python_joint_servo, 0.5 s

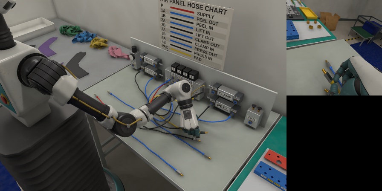R joints 24 30 70 -12 -110 138, 391 -585 53, 17 -30 -94, -87 -49 0, 0, tips 17 38 107, 19 55 108, 7 45 62, -10 44 56, -22 42 50. Torso joints 359. Base. Camera -276 -840 854, 60 50 -63, 59 -80 -7
arm.servo_j([0.420, 0.526, 1.214, -0.207, -1.921, 2.413])
arm.gripper.move(0.000)
arm.move_thumb(0.017, 0.038, 0.107)
arm.move_index(0.019, 0.055, 0.108)
arm.move_middle(0.007, 0.045, 0.062)
arm.move_ring(-0.010, 0.044, 0.056)
arm.move_little(-0.022, 0.042, 0.050)
torso.move(0.359)
base.move(0.000, 0.000, 0.000)

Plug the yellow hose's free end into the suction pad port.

arm.servo_j([0.421, 0.530, 1.209, -0.201, -1.917, 2.412])
arm.move_thumb(0.019, 0.052, 0.098)
arm.move_index(0.021, 0.044, 0.101)
arm.move_middle(0.007, 0.044, 0.062)
arm.move_ring(-0.010, 0.043, 0.055)
base.move(-0.020, -0.052, 0.112)
